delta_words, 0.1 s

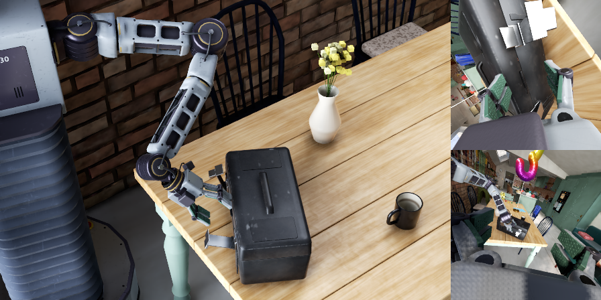R -591 1119 1049, 94 7 33, 34 -3 -94, 112. L -49 1472 1296, 71 70 -3, -70 71 -7, 78. Camera 1621, -1 69 72, 100 2 0

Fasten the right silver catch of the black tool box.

R right 0 tipaway 0 L left 14 down 28 near 39 tipnear 1 cw 1 close 6
